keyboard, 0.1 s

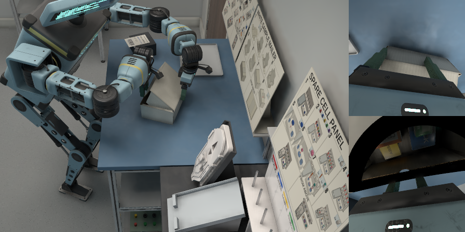R -99 1262 1387, 0 100 1, -30 1 -95, 36. L 93 1244 1381, -6 100 2, -29 0 -96, 100. Base. Camera 1318, 2 72 70, 100 -3 0

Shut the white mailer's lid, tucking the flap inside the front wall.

R> a2 f6
